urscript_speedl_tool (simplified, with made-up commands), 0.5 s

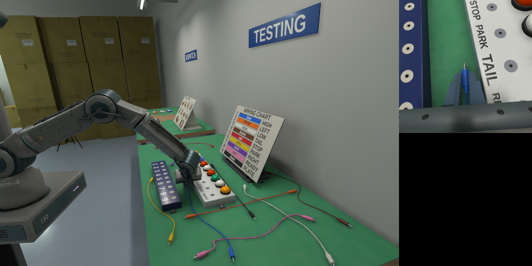R -87 499 891, -14 77 63, 98 0 21, 10. Base. Camera 514, -2 28 96, 100 6 0

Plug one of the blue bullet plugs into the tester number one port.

speedl(in_tool([0.091, -0.028, -0.059, -0.07, -0.31, -0.14]), a=5)
rq_move(255)
set_base([0.000, 0.000, 0.000])
